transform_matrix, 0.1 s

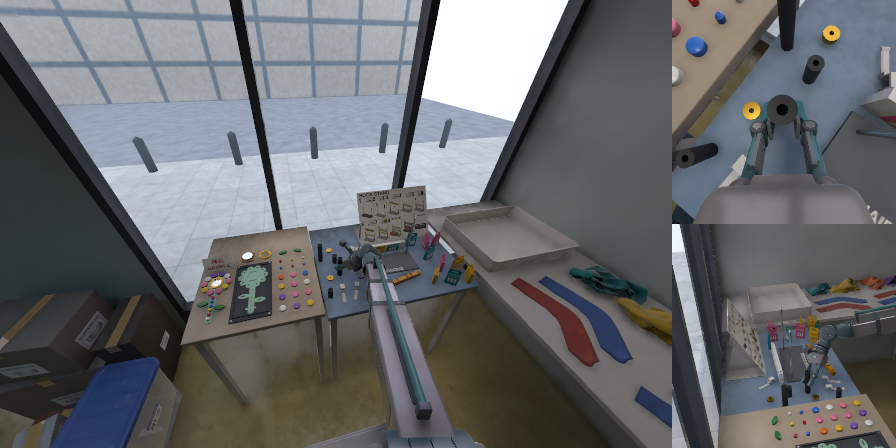R 764 -29 19, 52 41 -75, 61 -79 0, 22. Base. Camera 40 151 823, 78 -17 -60, -22 -98 0
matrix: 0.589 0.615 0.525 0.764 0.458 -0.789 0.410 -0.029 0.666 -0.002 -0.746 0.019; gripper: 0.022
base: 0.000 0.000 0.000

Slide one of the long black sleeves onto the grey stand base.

matrix: 0.589 0.615 0.524 0.764 0.458 -0.789 0.410 -0.029 0.666 -0.002 -0.746 0.033; gripper: 0.000
